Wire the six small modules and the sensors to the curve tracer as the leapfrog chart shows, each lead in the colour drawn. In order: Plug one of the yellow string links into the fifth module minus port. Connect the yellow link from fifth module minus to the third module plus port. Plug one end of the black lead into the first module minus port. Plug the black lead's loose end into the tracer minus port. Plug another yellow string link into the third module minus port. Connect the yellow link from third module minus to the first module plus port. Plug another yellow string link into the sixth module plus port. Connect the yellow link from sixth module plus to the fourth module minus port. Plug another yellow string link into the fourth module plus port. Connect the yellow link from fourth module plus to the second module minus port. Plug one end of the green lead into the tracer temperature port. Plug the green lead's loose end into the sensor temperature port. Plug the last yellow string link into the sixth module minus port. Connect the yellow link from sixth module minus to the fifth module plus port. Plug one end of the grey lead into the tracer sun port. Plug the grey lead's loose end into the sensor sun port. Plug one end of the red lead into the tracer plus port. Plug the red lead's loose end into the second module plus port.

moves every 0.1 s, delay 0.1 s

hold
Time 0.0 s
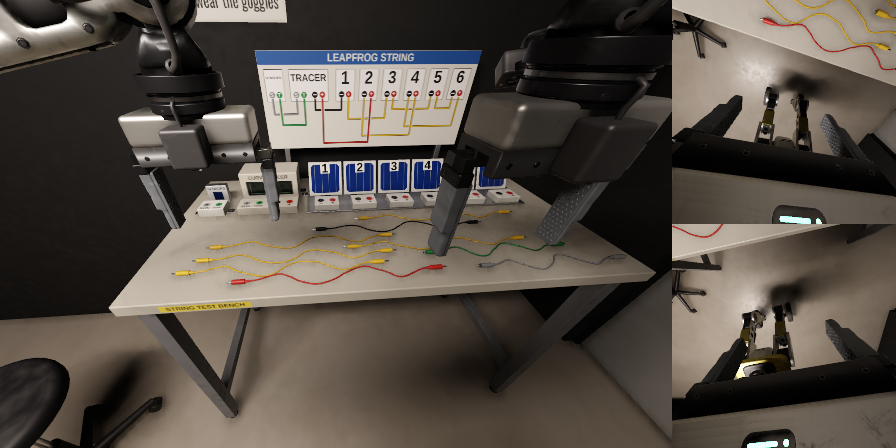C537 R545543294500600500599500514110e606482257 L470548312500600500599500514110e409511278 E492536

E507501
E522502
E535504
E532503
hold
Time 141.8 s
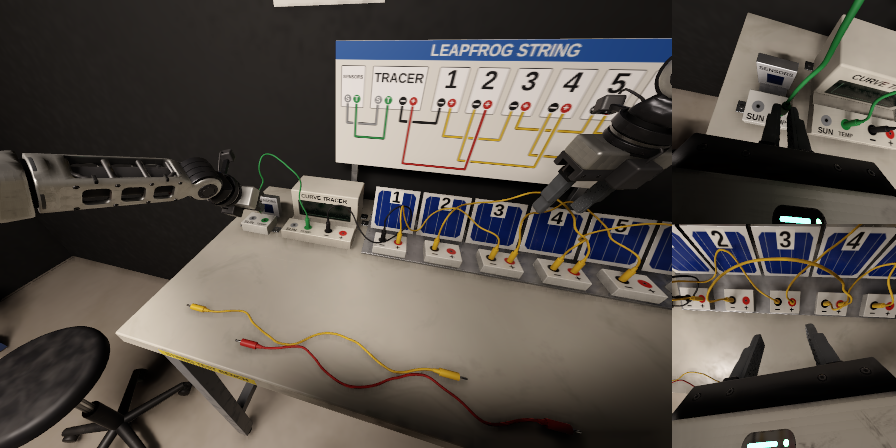C537 R603560336500597526600500500059e628518255 L452592386518571568597500474010e407529291 E500537

L502507504
L500505501
L500503500
hold
hold
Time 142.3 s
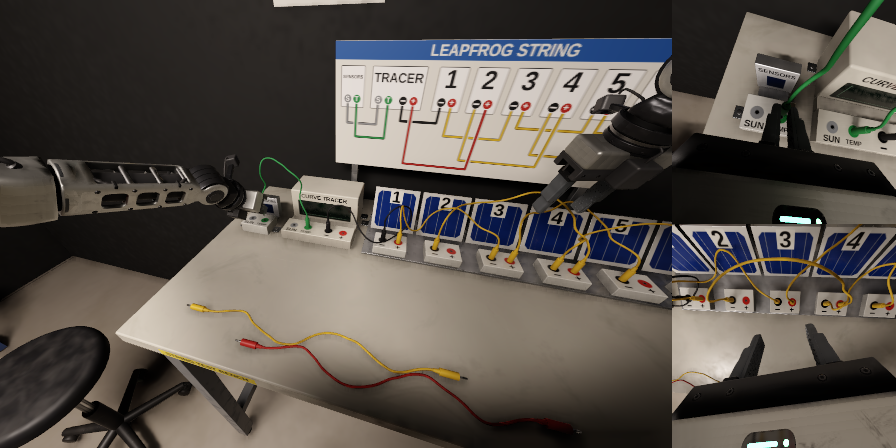C537 R603560336500597526600500500059e628518255 L452596389518571568597500475010e409531293 E500537

hold
hold
hold
hold
L500501500501500500500
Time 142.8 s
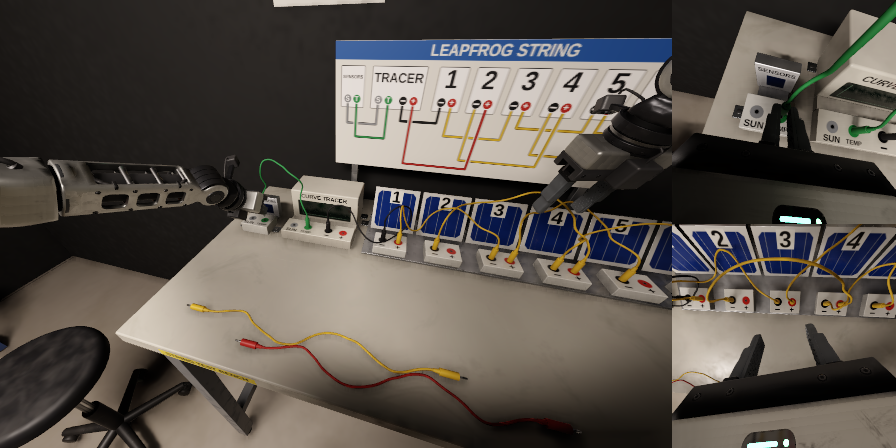C537 R603560336500597526600500500059e628518255 L453596388518571568597500475010e409531293 E500537

L500503500
L500505500
L500506500501500499500
L500507499
L499509499499500500500
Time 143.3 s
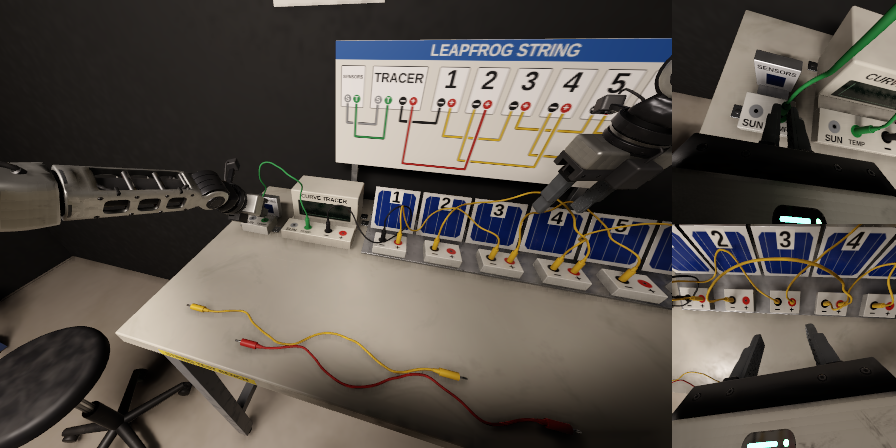C537 R603560336500597526600500500059e628518255 L453598388518570569597500475010e409532293 E500537

L499511500496500501500
L499515500494500502500
L499519499494500502500
L498519498494500502500
L497520497497500501500
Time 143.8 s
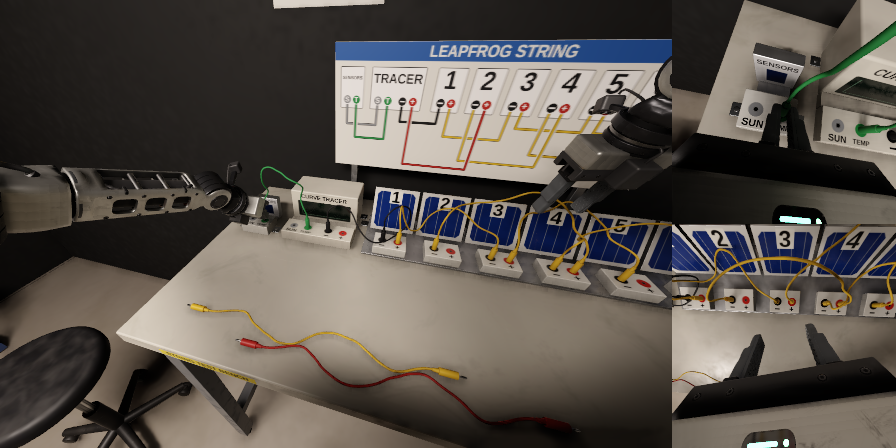C537 R603560336500596526600500500059e628518256 L452600389518573566597500474010e411533294 E500537

L497520497500500501500e501504501
L498518496500499500500
L498515496499499500500
L499509498499500500500
L500503499499500501500
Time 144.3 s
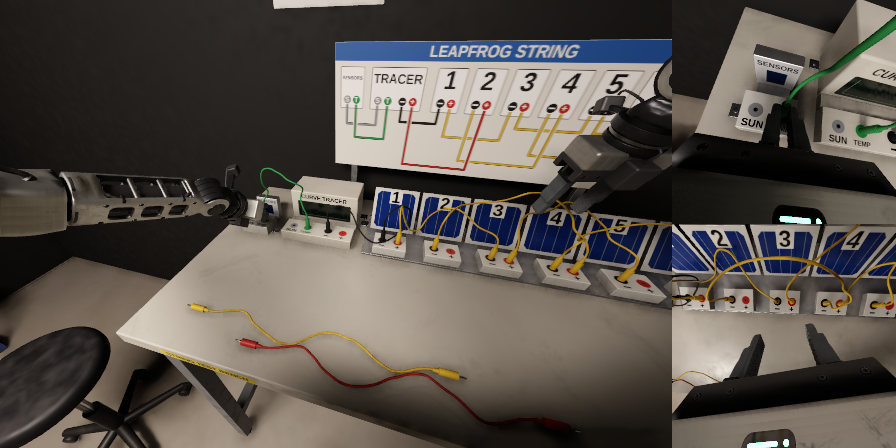C537 R603561336500597526600500500059e628518255 L452601389519569570597499474010e409534293 E500537

L500502499
hold
hold
L499506499495500501500
L499510499491500502500
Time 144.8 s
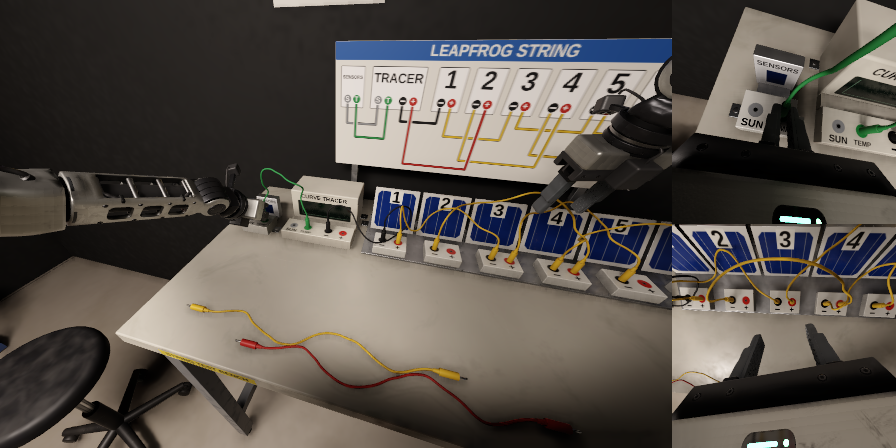C537 R603560336500597526600500500059e628518255 L453601389519569570597500474010e410533293 E500537

L498514498489500503500
L498517498489500504500
L498518497491500503500
hold
hold
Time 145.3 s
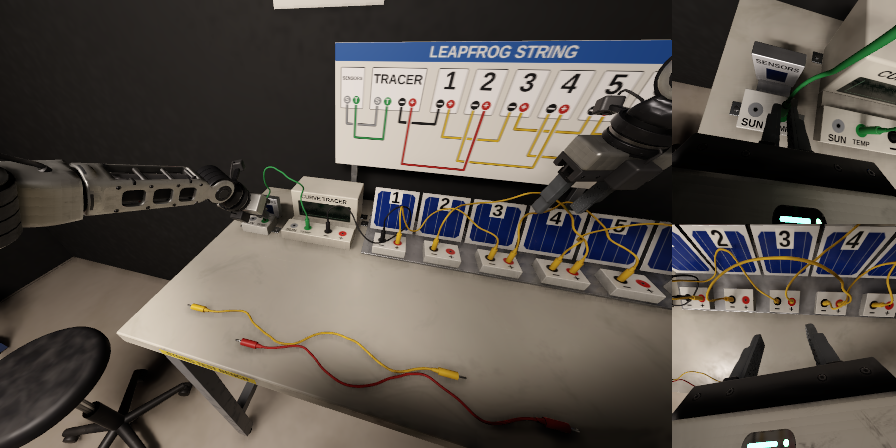C537 R603561336500596526600500500059e628518256 L452601390517577562597500474010e413533296 E500537

hold
L497518497493499502500
L498518498491500503500
L498518497491500503500
hold
hold
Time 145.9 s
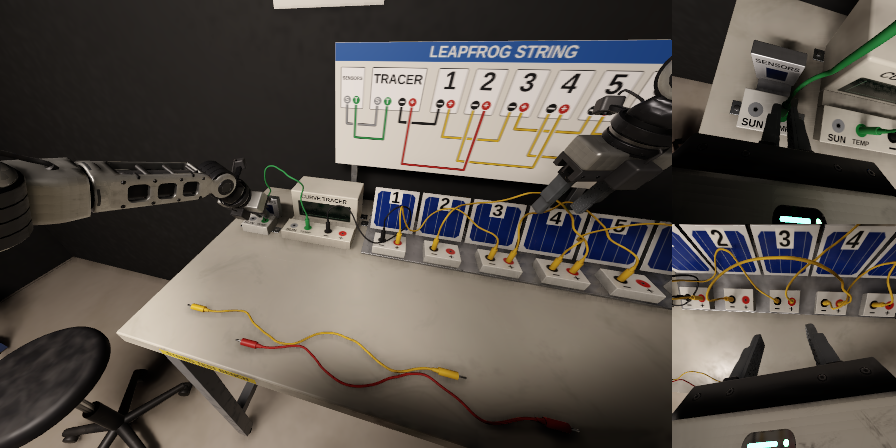C537 R603561336500596526600500500059e628518256 L453601390516580558597500474010e415534297 E500537

hold
L497518497499500500500
L497518496503500499500e497500499
L497518496503500500500e496502498
L497518495501499500500e495506497
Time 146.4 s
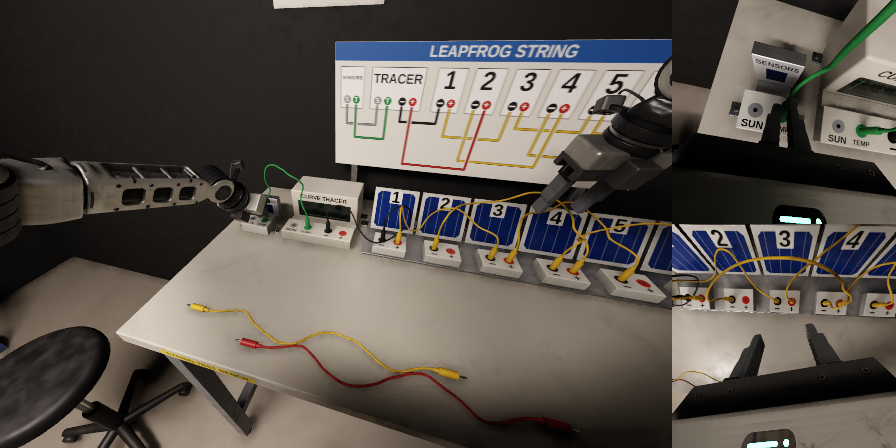C537 R603560336500596526600500500059e628518256 L453601390517576563597500474011e414532296 E500537

hold
hold
hold
hold
L496518495499500501500
L497518495503500500500e492510495
